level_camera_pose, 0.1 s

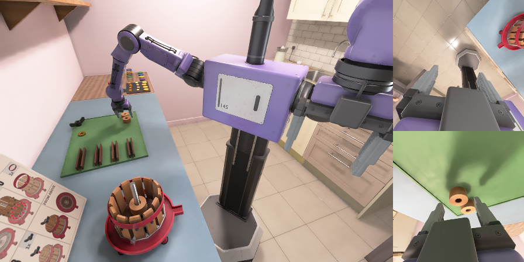R -445 555 994, -4 93 37, -99 0 -11, 73. L 223 201 235, 0 100 0, -81 0 58, 94. Base. Camera 1468, 1 56 83, 100 -2 0
R389639499496593537401500489073 L556550309500600500419500558094 B500500500

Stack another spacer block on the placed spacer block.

R389645499496593537401500489073
